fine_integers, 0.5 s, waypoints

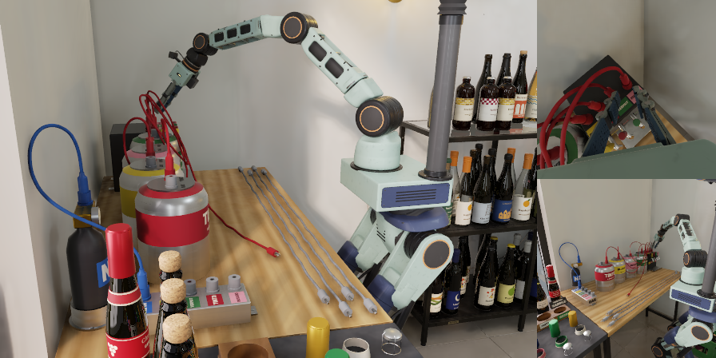R 621 -528 265, 56 -30 -77, -48 -87 -1, 31. Base. Camera 671 1325 551, -22 -93 -29, -97 23 0
62054,-52816,26509,27265,-7105,9765,3065,0,0,0

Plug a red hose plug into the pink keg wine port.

48355,-40403,26426,29247,-10374,5315,3064,-9,3,-1
